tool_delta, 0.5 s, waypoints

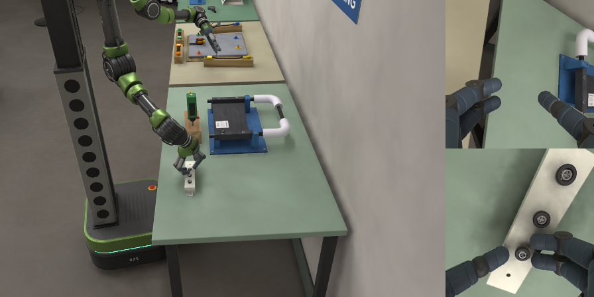R -141 1021 1308, 2 100 1, -84 2 -55, 21, tips 0 -19 129, 12 19 130, -12 18 131. L -37 840 2164, 48 79 -39, 6 -47 -88, 41, tips 0 30 145, 12 -29 146, -12 -29 146. Base. Camera 1049, -1 57 82, 100 1 0

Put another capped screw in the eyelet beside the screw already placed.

R500500500500500500488t500507500i500492500m500492500 L500500500500500500501t500500500i500500500m500500500 B500500500
